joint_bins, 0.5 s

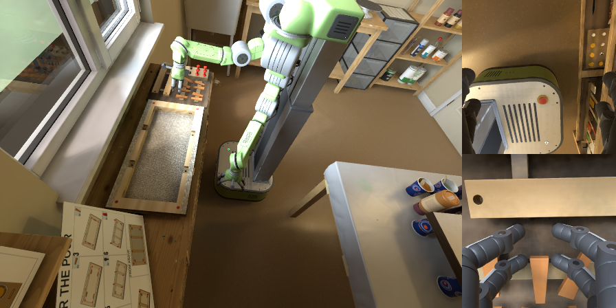R joints -11 -17 72 45 142 113 -116, 521 -115 811, 13 0 -99, 1 -100 0, 26, tips 18 -21 146, 18 21 146, -18 21 146, -18 -21 146. L joints 66 -41 31 77 157 80 -95, 148 348 572, 0 0 -100, 99 -11 0, 126, tips 18 74 147, 18 -74 147, -18 -74 147, -18 74 147. Torso joints 687. Base. Camera 275 879 1636, -9 -57 -82, -99 -5 14

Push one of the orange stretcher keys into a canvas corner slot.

128 128 127 128 128 127 128 33 128 133 128 128 124 128 128 124 128 128 132 128 128 128 128 128 128 128 128 255 128 128 128 128 128 128 128 128 128 128 128 128 128 128 128 128
